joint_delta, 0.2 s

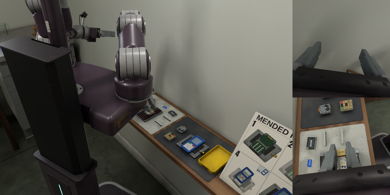R joints -36 64 23 83 -33 47 -7, 333 -101 68, -17 -61 -77, -96 28 0, 24. L joints 35 -4 63 107 -59 -65 -152, 461 257 350, 90 -32 -29, -25 -93 26, 94. Torso joints 840. Base. Camera -519 -596 821, 70 43 -57, 52 -85 0

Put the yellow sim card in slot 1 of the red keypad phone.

R455476532526378467520490 B500500500
